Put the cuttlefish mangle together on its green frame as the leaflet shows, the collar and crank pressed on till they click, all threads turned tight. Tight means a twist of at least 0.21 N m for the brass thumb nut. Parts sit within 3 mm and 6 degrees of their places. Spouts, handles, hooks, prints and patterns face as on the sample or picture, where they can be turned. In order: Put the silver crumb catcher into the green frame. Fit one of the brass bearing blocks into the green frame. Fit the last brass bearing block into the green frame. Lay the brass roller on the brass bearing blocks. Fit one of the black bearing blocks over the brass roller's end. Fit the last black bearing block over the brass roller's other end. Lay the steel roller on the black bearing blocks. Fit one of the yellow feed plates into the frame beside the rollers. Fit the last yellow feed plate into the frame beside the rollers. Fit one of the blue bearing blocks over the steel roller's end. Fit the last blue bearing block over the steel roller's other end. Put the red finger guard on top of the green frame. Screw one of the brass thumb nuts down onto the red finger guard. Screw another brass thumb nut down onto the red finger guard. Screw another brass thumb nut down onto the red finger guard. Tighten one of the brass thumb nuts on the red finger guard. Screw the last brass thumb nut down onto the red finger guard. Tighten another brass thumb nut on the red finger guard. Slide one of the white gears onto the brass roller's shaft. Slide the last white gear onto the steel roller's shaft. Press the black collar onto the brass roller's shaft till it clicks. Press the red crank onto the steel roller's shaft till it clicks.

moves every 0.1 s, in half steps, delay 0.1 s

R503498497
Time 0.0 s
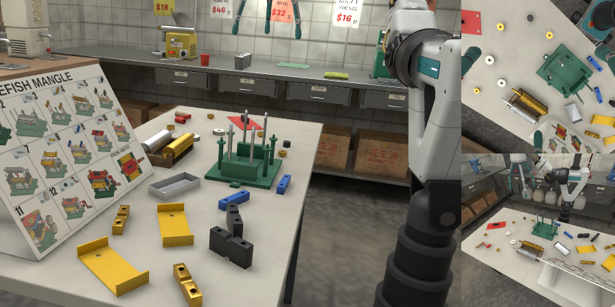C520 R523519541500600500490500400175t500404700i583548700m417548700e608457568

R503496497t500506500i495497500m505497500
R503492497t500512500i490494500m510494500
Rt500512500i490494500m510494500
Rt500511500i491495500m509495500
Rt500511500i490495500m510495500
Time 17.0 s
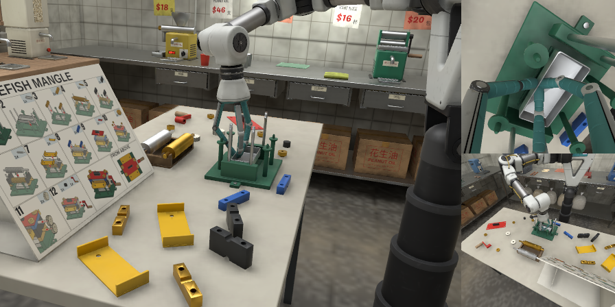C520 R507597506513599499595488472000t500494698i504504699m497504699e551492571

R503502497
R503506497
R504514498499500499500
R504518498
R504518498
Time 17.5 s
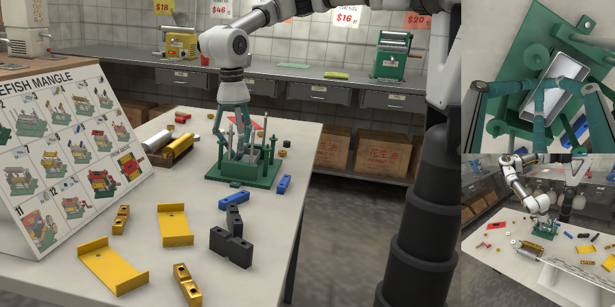C520 R507600506513599498595487473000t500494698i504504699m497504699e551494571

R503514497
R503508497
hold
Rm531480481
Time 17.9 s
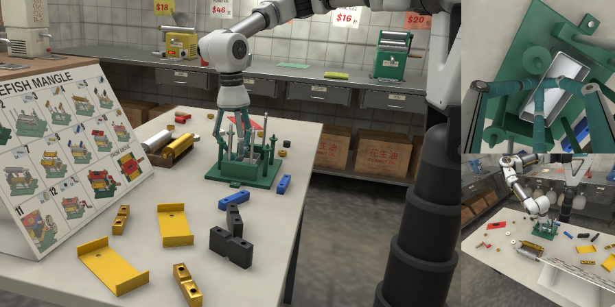C520 R508601506513599498595487473000t500494698i504504699m497504699e551495570

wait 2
R503502497t500513495i483490492m516490492
R503500497t500501500i500500501m500500501
Rt500499500i501500500m499500500
R504498498t500499500i501500500m499500500
R504490498t500498500i501500499m499500499
R503474497t500498499i502501499m498501499
R503446497t500490500i509504500m491504500
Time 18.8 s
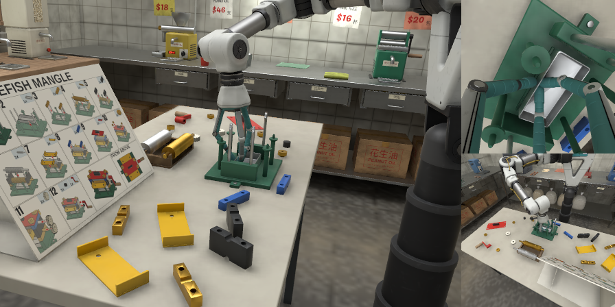C520 R508600506513599498595487473005t500490698i506506699m494506699e551494571

R503420497t500485501i514506500m486506500
R501398499t500489501
R501384496t500496501i506503500
R500376497
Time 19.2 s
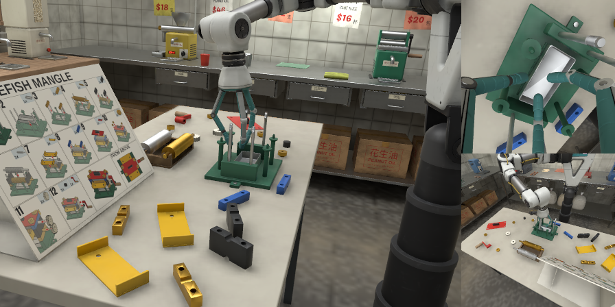C520 R508584506513599498595487472033t500477699i520512699m480512699e553487573

R501376496e516448512
R503386497e513446507
R503400497
R503424497
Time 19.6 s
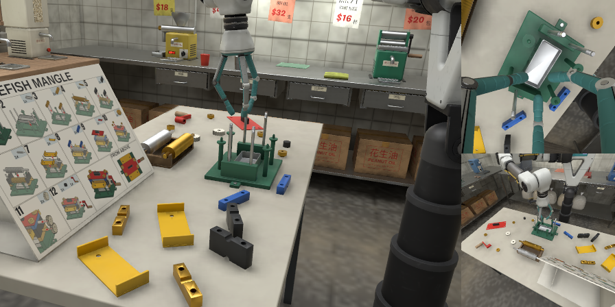C520 R508563506513599498595487473034t500477700i520512699m480512699e555478574

R501448499
R501472499
hold
hold
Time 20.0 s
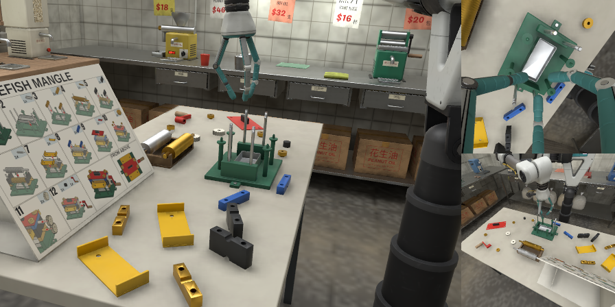C520 R508557506513599498595487473034t500477700i520512699m480512699e556476574

hold
B500501501
B500506509
R501498496 B501515525
R500498492500500500500 B501525541
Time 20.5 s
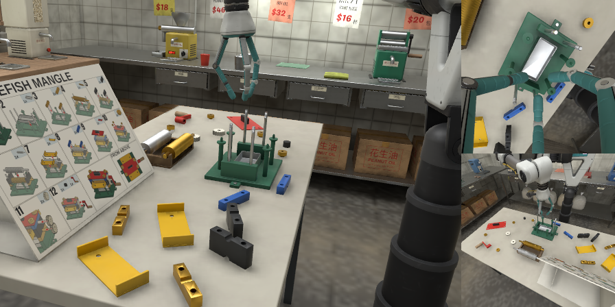C520 R507557504513599498596487474034t500477700i520512699m480512699e551475569

B501534554
B501539563
B501540566
B500537562
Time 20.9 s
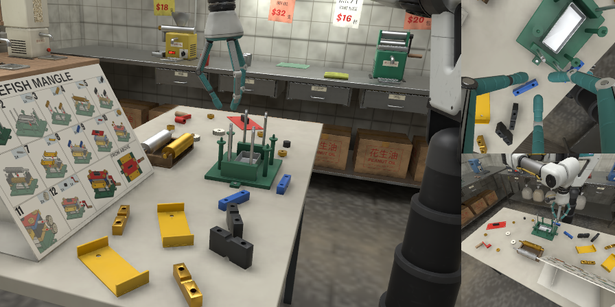C520 R497557468513599500599487491034t500477700i520512699m480512699e528475539

B500532554
B500523541
B501513525
hold
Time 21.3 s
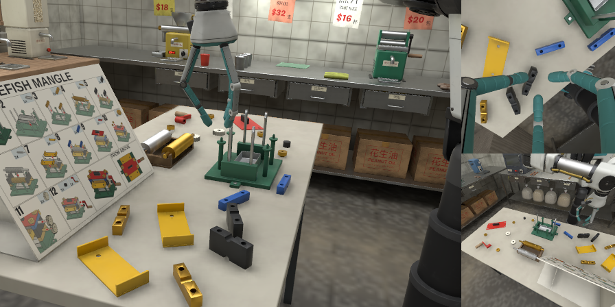C520 R495557436513599503599487505034t500477700i520512699m480512699e518476518

R500500511
hold
hold
hold
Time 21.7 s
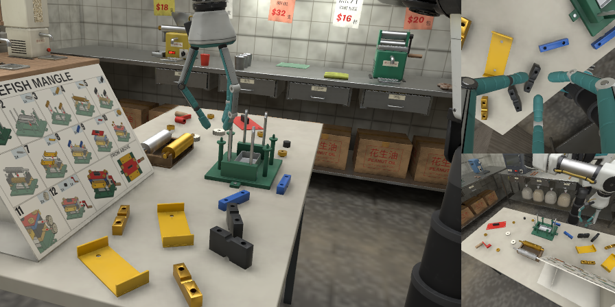C520 R495557438513599502599487506034t500477700i520512699m480512699e518476519

hold
hold
hold
hold
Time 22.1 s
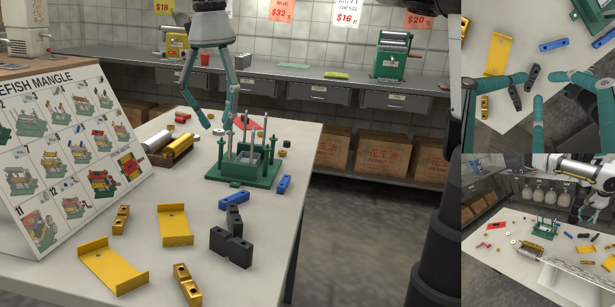C520 R495557437513599502599487506034t500477700i520512699m480512699e517476517

hold
R501488499t500498500i502501500m498501500
R497482497t500492500i507504500m493504500
R480490492500500503500t500491500i508504500m492504500
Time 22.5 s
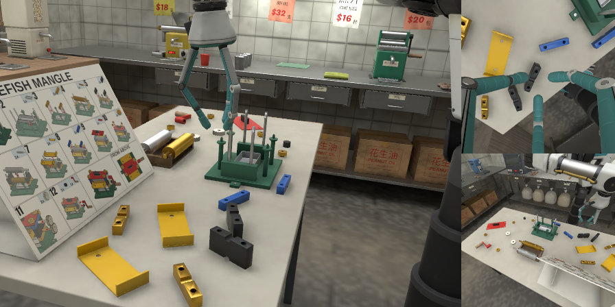C520 R495556437513599502599487506036t500475700i521512699m479512699e517475517

R460510487
R437538483500500506500m498501500
R419562479499500507500
R407580477499500510500
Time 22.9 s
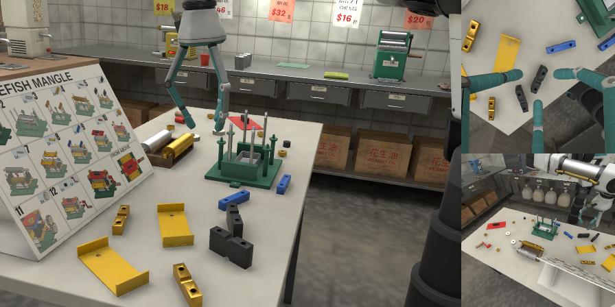C520 R486559435511599502599489506052t500468700i528516699m472516699e514478512

R401586474498500511500
R399588474498500511500
R399588474498500511500e474540440
R403586475498500511500e473544435
